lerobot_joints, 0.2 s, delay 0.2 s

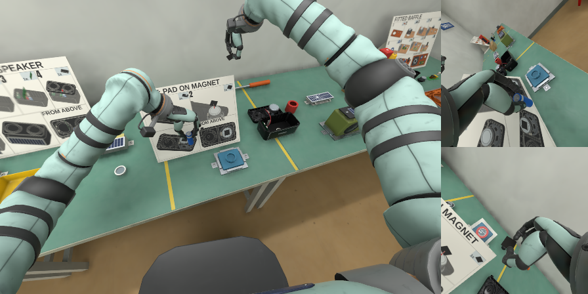R joints 90 43 -51 69 91 -88 53, 675 -130 294, 3 1 -100, 96 26 3, 11, tips 15 23 91, 15 54 92, 5 38 54. L joints 56 31 -31 105 99 -102 21, 474 32 162, 0 0 -100, -28 96 0, 12, tips 13 -25 104, 20 -49 106, 6 -49 105. Torso joints 238. Base. Head -8 47. Camera 140 -7 552, 57 -10 -81, -15 -99 2
{"right_j1.pos": 89.7, "right_j2.pos": 43.2, "right_j3.pos": -50.8, "right_j4.pos": 68.7, "right_j5.pos": 91.1, "right_j6.pos": -88.2, "right_j7.pos": 52.8, "right_grip.pos": 13, "right_thumb_x.pos": 15.2, "right_thumb_y.pos": 22.6, "right_thumb_z.pos": 90.8, "right_index_x.pos": 14.7, "right_index_y.pos": 54.4, "right_index_z.pos": 91.8, "right_middle_x.pos": 5.2, "right_middle_y.pos": 37.6, "right_middle_z.pos": 53.8, "left_j1.pos": 56.4, "left_j2.pos": 30.5, "left_j3.pos": -31.1, "left_j4.pos": 104.9, "left_j5.pos": 99.0, "left_j6.pos": -102.3, "left_j7.pos": 20.8, "left_grip.pos": 15, "left_thumb_x.pos": 13.4, "left_thumb_y.pos": -24.6, "left_thumb_z.pos": 104.4, "left_index_x.pos": 20.2, "left_index_y.pos": -48.9, "left_index_z.pos": 105.7, "left_middle_x.pos": 5.6, "left_middle_y.pos": -48.9, "left_middle_z.pos": 104.8, "t1.pos": 237.6, "forward.pos": 0.0, "left.pos": 0.0, "turn_left.pos": 0.0, "pan.pos": -8.4, "tilt.pos": 46.9}

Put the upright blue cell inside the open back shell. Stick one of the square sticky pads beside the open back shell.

{"right_j1.pos": 90.1, "right_j2.pos": 42.8, "right_j3.pos": -51.1, "right_j4.pos": 69.1, "right_j5.pos": 91.0, "right_j6.pos": -88.6, "right_j7.pos": 53.8, "right_grip.pos": 0, "right_thumb_x.pos": 15.2, "right_thumb_y.pos": 26.5, "right_thumb_z.pos": 88.9, "right_index_x.pos": 15.5, "right_index_y.pos": 49.6, "right_index_z.pos": 89.7, "right_middle_x.pos": 5.2, "right_middle_y.pos": 37.6, "right_middle_z.pos": 53.7, "left_j1.pos": 55.9, "left_j2.pos": 31.3, "left_j3.pos": -30.6, "left_j4.pos": 105.8, "left_j5.pos": 99.5, "left_j6.pos": -102.3, "left_j7.pos": 20.7, "left_grip.pos": 0, "left_thumb_x.pos": 14.6, "left_thumb_y.pos": -31.6, "left_thumb_z.pos": 102.5, "left_index_x.pos": 19.2, "left_index_y.pos": -43.8, "left_index_z.pos": 103.6, "left_middle_x.pos": 5.5, "left_middle_y.pos": -46.3, "left_middle_z.pos": 103.6, "t1.pos": 237.6, "forward.pos": 13.3, "left.pos": -101.4, "turn_left.pos": -5.5, "pan.pos": -8.4, "tilt.pos": 46.9}
